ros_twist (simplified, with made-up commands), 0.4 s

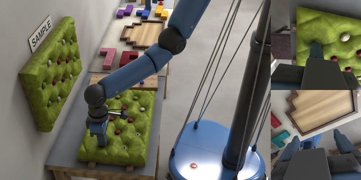R 504 -262 219, 0 0 -100, 0 -100 0, 94. L 360 622 58, 0 1 -100, 26 -97 -1, 0. Base. Camera -65 1231 886, 33 -71 -63, -92 -40 -3

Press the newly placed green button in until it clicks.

right_twist: {linear: {x: 0.000, y: 0.000, z: 0.000}, angular: {x: 0.00, y: 0.00, z: 0.00}}
right_gripper: {position: 0.094}
left_twist: {linear: {x: 0.001, y: 0.001, z: 0.028}, angular: {x: 0.01, y: -0.01, z: 0.00}}
left_gripper: {position: 0.000}
cmd_vel: {linear: {x: 0.000, y: 0.000}, angular: {z: 0.000}}
